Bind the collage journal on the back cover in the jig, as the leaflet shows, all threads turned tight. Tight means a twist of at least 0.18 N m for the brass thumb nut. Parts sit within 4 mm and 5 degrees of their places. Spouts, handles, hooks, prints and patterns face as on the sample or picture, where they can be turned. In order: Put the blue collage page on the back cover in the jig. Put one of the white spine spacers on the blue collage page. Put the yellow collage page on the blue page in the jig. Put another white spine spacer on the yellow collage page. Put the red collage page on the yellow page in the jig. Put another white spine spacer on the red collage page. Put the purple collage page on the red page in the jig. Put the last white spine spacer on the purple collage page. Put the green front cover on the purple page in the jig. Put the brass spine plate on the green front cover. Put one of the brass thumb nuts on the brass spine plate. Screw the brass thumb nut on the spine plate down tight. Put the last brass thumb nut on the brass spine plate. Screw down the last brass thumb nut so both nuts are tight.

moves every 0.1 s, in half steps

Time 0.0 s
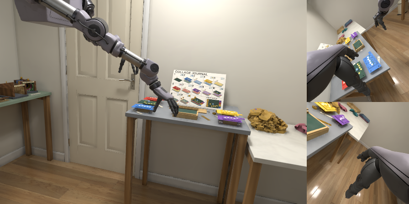C513 R520575510500600500597500474096t515488623i526605624m505606625r484606622l460602603e434478488 L457534596500600500403500526096t515512623i526395624m505394625r484394622l460398603e375474660

hold
R500506500e500506500 L500506500e500506500
R500520500e500520500 L500520500e500520500
R500536500e500536500 L500536500e500536500
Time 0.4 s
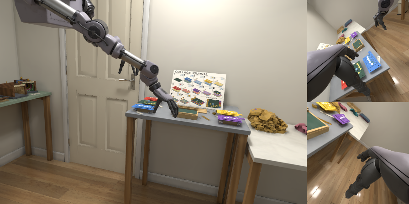C513 R520577510500600500597500474096t515488623i526605624m505606625r484606622l460602603e434480488 L457537596500600500403500526096t515512623i526395624m505394625r484394622l460398603e375476660

R500544500e500544500 L500544500e500544500
R500540500e503538499 L501538498e502540501
R500526500e503524499 L501526498e502526501
Re500510500 Le502510501
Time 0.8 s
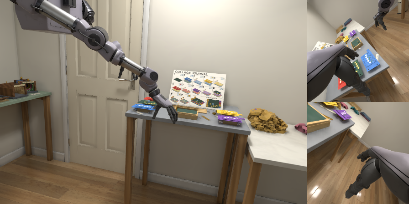C513 R520585510500600500597500474096t515488623i526605624m505606625r484606622l460602603e435488488 L457544596500600500403500526096t515512623i526395624m505394625r484394622l460398603e375484660

hold
hold
hold
hold
R501500498
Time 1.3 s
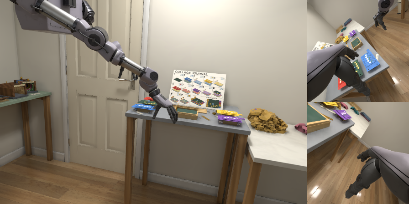C513 R520584510500600500597500474096t515488623i526605624m505606625r484606622l460602603e434488488 L457544596500600500403500526096t515512623i526395624m505394625r484394622l460398603e375484660

R502502497499500497500
R507504490499502494500
R511506483499504490500
R515510474498504484500
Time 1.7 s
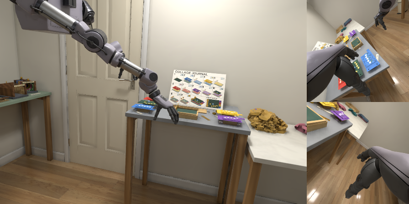C513 R522585507505600500596495473096t515488623i526605624m505606625r484606622l460602603e433490488 L457544596500600500403500526096t515512623i526395624m505394625r484394622l460398603e375485659

R519510464497504479500
R519512457496506473500
R518512452497506469500
R512512446495504468500
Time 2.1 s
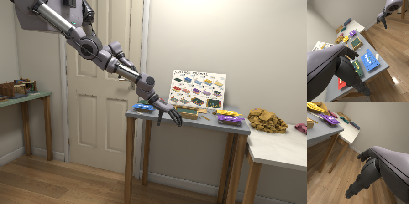C513 R526587498524597497592476470096t515488623i526605624m505606625r484606622l460602603e428498486 L457544596500600500403500526096t515512623i526395624m505394625r484394622l460398603e375485659

R506510437494502465500
R500504435494498465500
R485504432493496464500
R470500432492492466500
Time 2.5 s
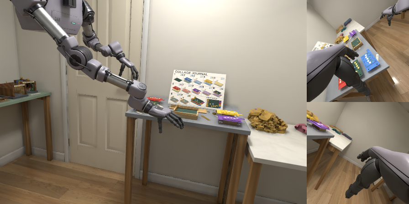C513 R526588484548588493584452473096t515488623i526605624m505606625r484606622l460602603e416510485 L457544596500600500403500526096t515512623i526395624m505394625r484394622l460398603e375485659

R455496437492488468500
R441494437490484472500e400564496
R429490448489480476500e396556501 Le504494505
R418484467492474483500
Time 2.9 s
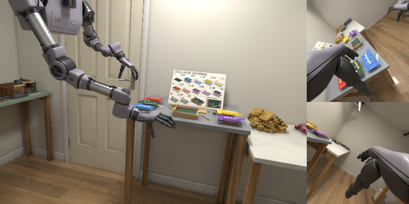C513 R515586473563577496576437487096t515488623i526605624m505606625r484606622l460602603e397523483 L457544596500600500403500526096t515512623i526395624m505394625r484394622l460398603e376484660

R410476484497470491500
R406474500501468498500
R399476507504470508500
R388480502503474517500
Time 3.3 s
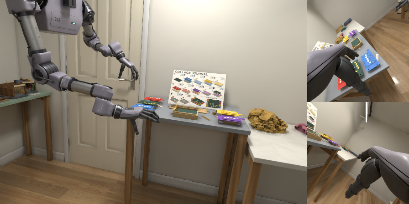C513 R494581473561578510578438504096t515488623i526605624m505606625r484606622l460602603e376530486 L457544596500600500403500526096t515512623i526395624m505394625r484394622l460398603e376484660

R381482495502480526500
R377484486501488532500
R376484478500496536500
R376482470498504539500
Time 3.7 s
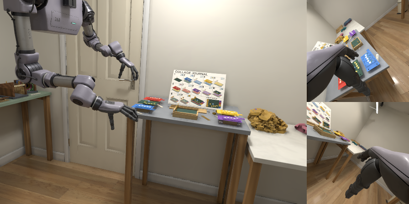C513 R468579469541590514590458509096t515488623i526605624m505606625r484606622l460602603e356531489 L457544596500600500403500526096t515512623i526395624m505394625r484394622l460398603e376484660

R377476464496510538500
R382472460495516537500
R391468461494520534500
R400466463495524530500
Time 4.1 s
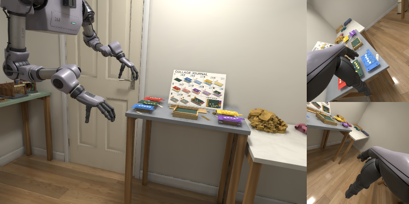C513 R443573461518598506598482499096t515488623i526605624m505606625r484606622l460602603e340528492 L457544596500600500403500526096t515512623i526395624m505394625r484394622l460398603e376484660

R409466464495524526500
R423468468495522523500
R438470474495520518500
R451474480496516514500
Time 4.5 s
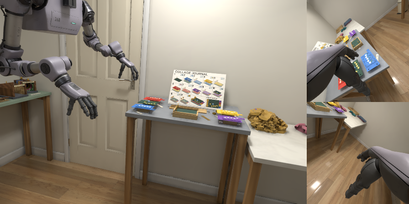C513 R427566454504600501599496483096t515488623i526605624m505606625r484606622l460602603e330525493 L457544596500600500403500526096t515512623i526395624m505394625r484394622l460398603e375484660

R466484487497512508500
R483492493
R494496498499502502500
hold
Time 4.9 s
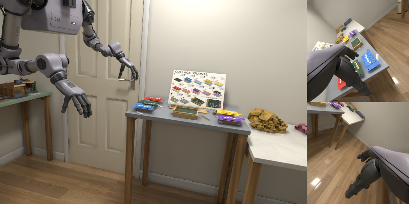C513 R423564453502600500598498480096t515488623i526605624m505606625r484606622l460602603e327524493 L457544596500600500403500526096t515512623i526395624m505394625r484394622l460398603e375484660

hold
hold
hold
B501499504
B503498511
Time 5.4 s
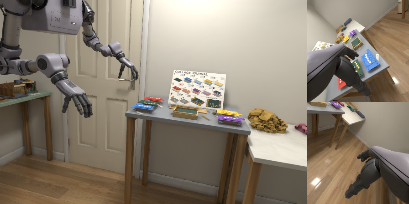C513 R424564453501600500598499480096t515488623i526605624m505606625r484606622l460602603e328524493 L457544597500600500403500525096t515512623i526395624m505394625r484394622l460398603e375484660

B505497520
B507496527
B508495535
B510494541
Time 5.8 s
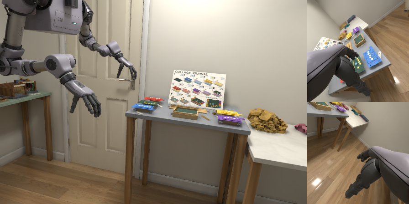C513 R433564456501600500599499489096t515488623i526605624m505606625r484606622l460602603e333524489 L454544602500600500401500517096t515512623i526395624m505394625r484394622l460398603e368484658

B512493549
B514492556
B515492561
B517491567
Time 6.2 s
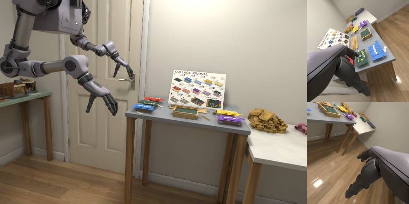C513 R449564463501600500600499505096t515488623i526605624m505606625r484606622l460602603e345524480 L446544611500600500400500500096t515512623i526395624m505394625r484394622l460398603e353484653

B519490572
B520489576
B520489581
B521489583
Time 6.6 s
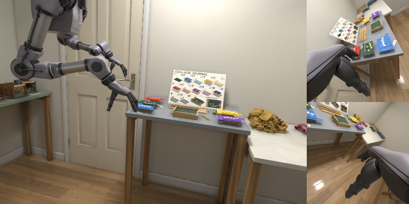C513 R470564478501600500596499527096t515488623i526605624m505606625r484606622l460602603e363524471 L433544621500600500402500478096t515512623i526395624m505394625r484394622l460398603e334484641

B522489586
B522489587
B522489588
B522488586
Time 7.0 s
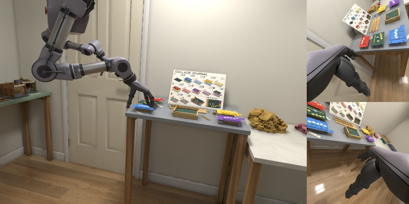C513 R487564499501600501586499550096t515488623i526605624m505606625r484606622l460602603e386524466 L417544629500600500411500455096t515512623i526395624m505394625r484394622l460398603e316484624

B522488588
B522488587
B521489584
B520490580
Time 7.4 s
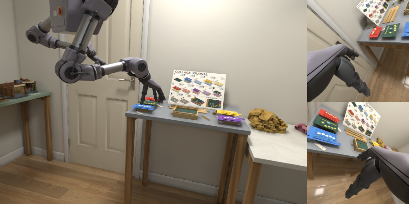C513 R500564524501600501571499570096t515488623i526605624m505606625r484606622l460602603e410524467 L400544632500600500425500434096t515512623i526395624m505394625r484394622l460398603e302484602

B520490577
B519490573
B517490568
L498500499 B516491565
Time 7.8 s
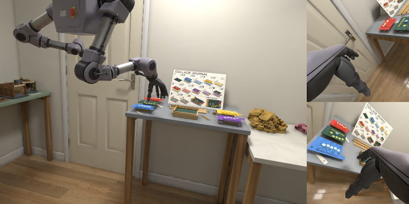C513 R505564546501600501555499583096t515488623i526605624m505606625r484606622l460602603e430524473 L385544631500600500440500420096t515512623i526395624m505394625r484394622l460398603e296484582

B514492558
B513493552
B511494545
B510494538
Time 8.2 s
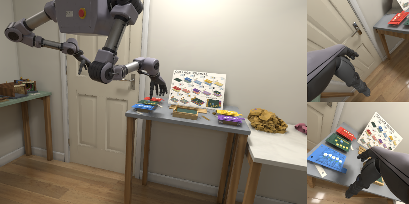C513 R506564563501600501542499591096t515488623i526605624m505606625r484606622l460602603e443524479 L374544629500600500453500412096t515512623i526395624m505394625r484394622l460398603e293484566

B507495530
B505497522
B503498515
B502499507
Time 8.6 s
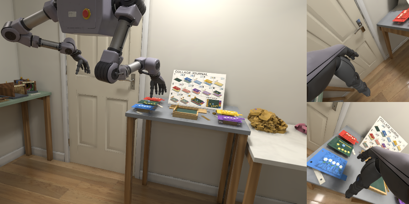C513 R506564569500600501537499593096t515488623i526605624m505606625r484606622l460602603e448524482 L370544628500600500458500409096t515512623i526395624m505394625r484394622l460398603e293484558

hold
hold
hold
hold
hold
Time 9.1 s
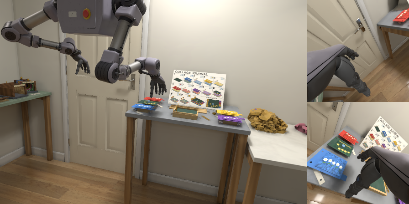C513 R506564569500600501537498593096t515488623i526605624m505606625r484606622l460602603e449524483 L370544628500600500458500409096t515512623i526395624m505394625r484394622l460398603e293484558

hold
Rm500487500r500495501
Rm500461491r502472499l503485506
Ri500499500m500443468r505441477l510454501
Rm500453453r504441451l513438477
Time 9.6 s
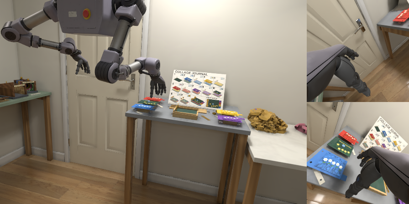C513 R506564569500600501537498593083t515488623i526605625m505567615r487575619l464584609e449524482 L370544628500600500458500409096t515512623i526395624m505394625r484394622l460398603e293484558

Rm500476459r502466451l509453453
Rr500491467
Rl500498479
Rr500500494l500499494
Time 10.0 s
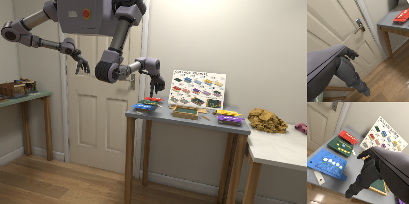C513 R506564569501600501537498593071t515488623i526604624m505544575r489540569l473537563e449524483 L370544628500600500458500409096t515512623i526395624m505394625r484394622l460398603e293484558

Rt500502501i499493501l500501496
R500496500t500506501i499490501r500500499
R500494500t500509501i499488501
R500492500t500511501i499489497
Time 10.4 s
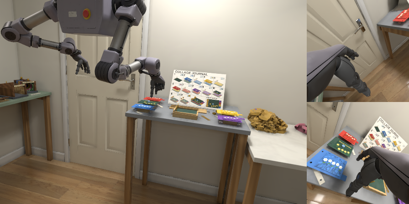C513 R506564569500600501537498593062t515492624i525595626m505543575r489540566l473538559e449524483 L370544628500600500458500409096t515512623i526395624m505394625r484394622l460398603e293484558

R500496500t500511500i499489492
R500504500t500507499i499489488
R500512500t500504497i500491487
R500516500t500506493i499491492
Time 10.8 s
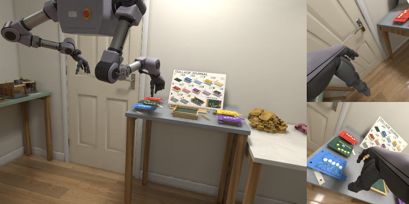C513 R506564569500600501537499593043t515504624i524579614m505543575r489540566l473538559e449524483 L370544628500600500458500409096t515512623i526395624m505394625r484394622l460398603e293484558

R500518500t500509489i500496496
R502522501t500510486i500497499
R502524501t500510490i500497500
R500526500t500503499i500498499
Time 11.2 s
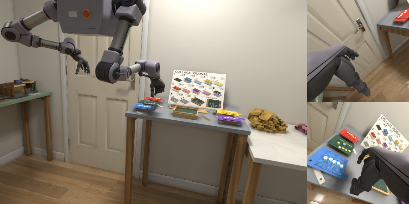C513 R506569569500600501537499593028t515516610i523574610m505543575r489540566l473538559e450524482 L370544628500600500458500409096t515512623i526395624m505394625r484394622l460398603e293484558

R500528500t500506501i499490497m500500498r500500498l500500499
R500530500t500499499i500499500m500500499r500500499l500499500
R502532501t500501497r500500501l500500501
R502532501m500500501r500500501l500500501
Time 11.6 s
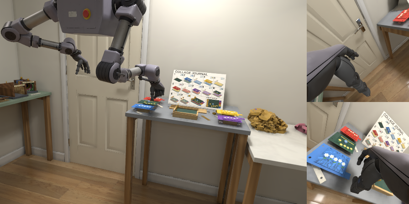C513 R506575570500600501537499593024t515518610i523570609m505543573r489540565l473537559e450524481 L370544628500600500458500409096t515512623i526395624m505394625r484394622l460398603e293484558

R502532501t500501499
R500530500t500503499
R500526500t500503500
R500526500
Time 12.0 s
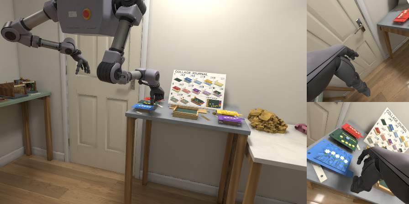C513 R506581570500600501537499593022t516520608i523572610m505543574r489540566l473538560e451524481 L370544628500600500458500409096t515512623i526395624m505394625r484394622l460398603e293484558

R502524501
R502520501
R500516500
R499514502
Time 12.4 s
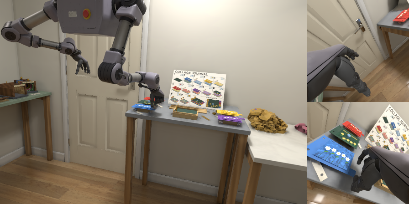C513 R506585570500600501537498593021t516521609i523572610m505543574r489540566l473538560e452524482 L370544628500600500458500409096t515512623i526395624m505394625r484394622l460398603e293484558

R499514502
R500510500
R501508498
hold
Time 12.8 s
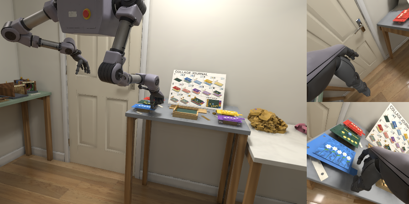C513 R506588570500600501537499593021t516521609i523572610m505543574r489540566l473538560e452525482 L370544628500600500458500409096t515512623i526395624m505394625r484394622l460398603e293484558

hold
hold
hold
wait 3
R497512501
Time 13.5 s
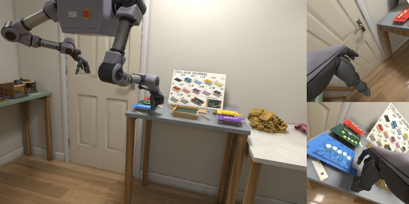C513 R506588570501600501537498593021t516521609i523572610m505543574r489540566l473538560e452525482 L370544628500600500458500409096t515512623i526395624m505394625r484394622l460398603e293484558

R497522501499500502500
R499522502
R502516501
R500510500
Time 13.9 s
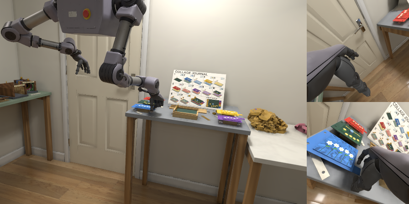C513 R506592570500600501537499593021t516521609i523572610m505543574r489540566l473538560e453525483 L370544628500600500458500409096t515512623i526395624m505394625r484394622l460398603e293484558

hold
hold
Ri500498500
Rt500504500i500495500
hold
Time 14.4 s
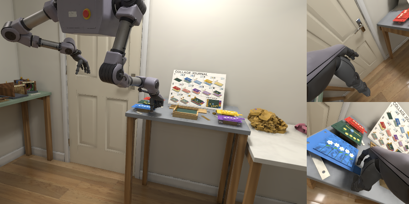C513 R506592570500600501537499593018t516523609i523569610m505543574r489540566l473538560e453525483 L370544628500600500458500409096t515512623i526395624m505394625r484394622l460398603e293484558

Rt500504500i500495500
Ri500495500
Ri500495500
Rt500502500i500495500
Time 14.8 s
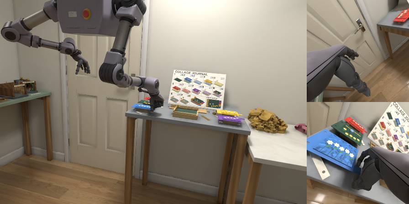C513 R506592570500600501537499593012t516526609i522563610m505543574r489540566l473538560e453525483 L370544628500600500458500409096t515512623i526395624m505394625r484394622l460398603e293484558

Rt500503500i500495500
Rt500499500i500499500
Rt500503498i500497498m500500499r500500499l500500499
Rt501507497i500493496m500500497r500500497l500500497
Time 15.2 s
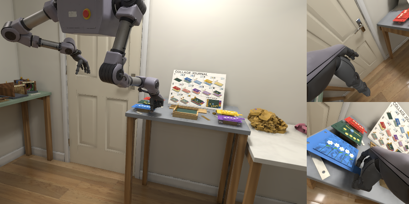C513 R506592570500600501537499593011t516527608i522561610m505543574r489540566l473538559e453525483 L370544628500600500458500409096t515512623i526395624m505394625r484394622l460398603e293484558

Rt501510496i499491495
Rm500500497r500500497
Rt501511497i499490496m500500497r500500497l500500498
Rt501508498i499494498m500500497l500500498
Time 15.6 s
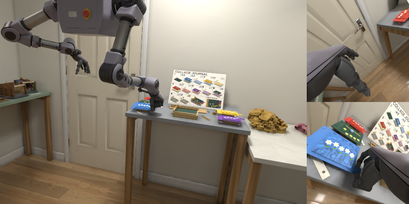C513 R506592570500600501537499593008t515528608i522558608m505544570r489540562l473538556e453525483 L370544628500600500458500409096t515512623i526395624m505394625r484394622l460398603e293484558

Rt501504499i500497500m500500497r500500497l500500498
Rm500500497r500501498l500501498
Rt501503499i500498500m500500499r500501499l500501499
Rt500501499i500499499m500500501r500500501l500500501
